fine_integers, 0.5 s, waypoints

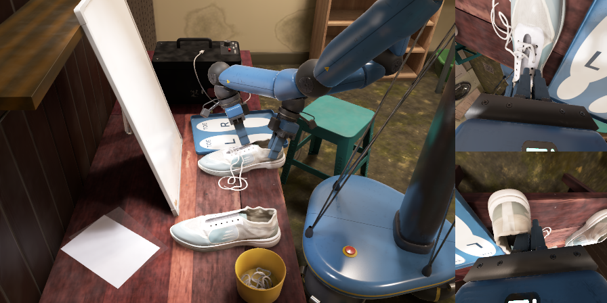R 383 72 57, 24 39 -89, -58 79 19, 9. L 478 61 85, -41 17 -89, 35 -88 -33, 10. Base. Camera 239 1090 825, 22 -77 -60, -96 -28 1
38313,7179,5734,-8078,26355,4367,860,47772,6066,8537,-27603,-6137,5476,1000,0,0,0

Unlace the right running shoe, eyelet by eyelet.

38238,7148,5382,-8219,26351,4296,0,49686,7087,7661,-27643,-6151,5432,1000,-14,93,1
